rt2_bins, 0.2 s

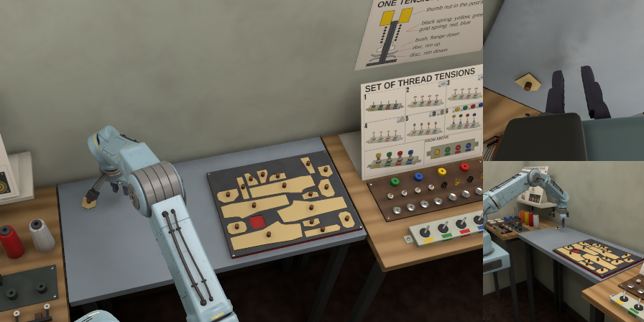R 707 144 53, 2 -1 -100, -54 -84 0, 21. Base. Camera -263 146 1343, 59 -22 -78, -29 -95 5

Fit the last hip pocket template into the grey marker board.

0 135 168 125 130 131 134 179 128 128 128
